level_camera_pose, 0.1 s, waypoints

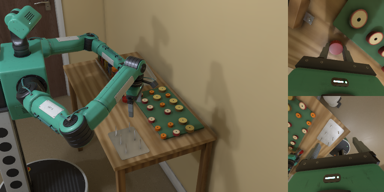R -33 870 1225, 0 100 0, -27 0 -96, 110. L -100 1130 1677, -1 100 -1, 79 0 -62, 44. Base. Camera 1154, 0 55 83, 100 -1 0
R492718556500600500473500404110 L475783669499600499579500438044 B500500500

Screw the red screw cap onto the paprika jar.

R492718557 L475772672499600499579500438031
